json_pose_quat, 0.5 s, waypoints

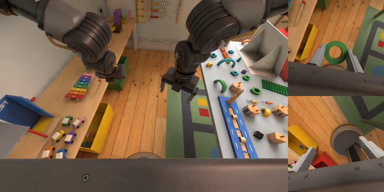R 400 -135 232, 0 0 -100, -53 -85 0, 110. L 503 134 233, 49 0 -87, 0 -100 0, 49. Base. Head 0 55. Camera 123 1 622, 57 0 -82, 0 -100 0
{"right": {"position": [0.400, -0.135, 0.232], "rotation": [0.002, 0.961, -0.275, -0.001], "gripper": 0.110}, "left": {"position": [0.503, 0.134, 0.233], "rotation": [0.000, 0.968, -0.002, 0.252], "gripper": 0.049}, "base": [0.000, 0.000, 0.000], "head": [-0.001, 0.960]}

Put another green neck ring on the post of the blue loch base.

{"right": {"position": [0.400, -0.136, 0.232], "rotation": [0.001, 0.961, -0.275, -0.001]}, "left": {"position": [0.503, 0.133, 0.233], "rotation": [0.000, 0.968, -0.003, 0.252], "gripper": 0.039}, "base": [0.111, -0.017, -0.306], "head": [-0.002, 0.960]}
